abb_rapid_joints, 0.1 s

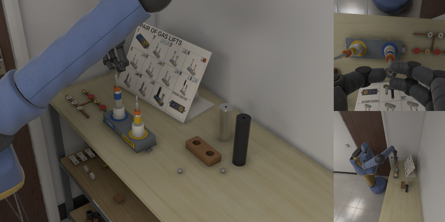R joints 131 24 -111 118 -69 32 96, 618 -22 257, -1 1 -100, 5 100 0, 5, tips 0 -17 158, 15 11 160, -15 11 160. Torso joints 551. Base. Camera -178 -1323 1114, 51 64 -57, 78 -62 0
MoveAbsJ [131.0,23.6,-110.8,117.9,-69.1,31.5,96.1], vmax, fine, tool0;
g_MoveTo 5.3;
Set_thumb [0.0,-16.7,158.4];
Set_index [15.2,11.1,160.1];
Set_middle [-15.2,11.0,160.0];
Set_torso [551.1];
Set_base [0.0,0.0,0.0];

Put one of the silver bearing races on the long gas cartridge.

MoveAbsJ [130.3,23.6,-111.0,118.3,-68.9,30.6,96.4], vmax, fine, tool0;
g_MoveTo 2.8;
Set_thumb [0.0,-15.2,157.6];
Set_index [15.2,9.8,159.3];
Set_middle [-15.2,9.7,159.3];
Set_base [0.1,0.0,0.0];
